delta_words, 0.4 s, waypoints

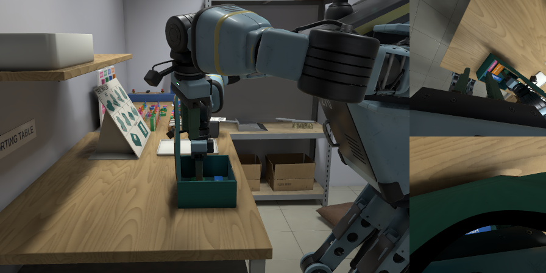R -20 413 1132, 0 100 -1, -3 1 100, 54. L -33 191 824, -1 97 24, -38 -23 90, 36. Base. Camera 439, 0 25 97, 100 1 0

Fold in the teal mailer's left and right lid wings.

R right 10 up 92 near 5 L right 0 B500500500
